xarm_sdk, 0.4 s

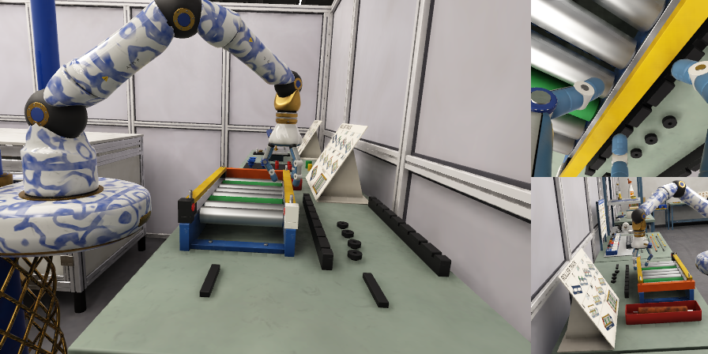R 555 206 118, 1 -1 -100, 100 0 1, 81, tips 0 -25 147, 52 31 147, -52 31 146. Base. Camera 533 -672 286, -3 98 -19, 100 4 4
arm.set_servo_cartesian([554.5, 205.8, 117.7, 179.6, 0.6, 90.3])
arm.set_gripper_position(484)
arm.move_thumb(0.0, -24.6, 146.5)
arm.move_index(51.9, 30.7, 146.8)
arm.move_middle(-52.1, 30.6, 146.4)
base.move(0.0, 0.0, 0.0)

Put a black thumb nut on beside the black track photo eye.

arm.set_servo_cartesian([568.0, 154.6, 173.3, 179.7, 0.7, 90.3])
arm.set_gripper_position(362)
arm.move_thumb(0.0, -29.9, 146.3)
arm.move_index(35.5, 20.6, 146.2)
arm.move_middle(-35.1, 20.4, 146.4)
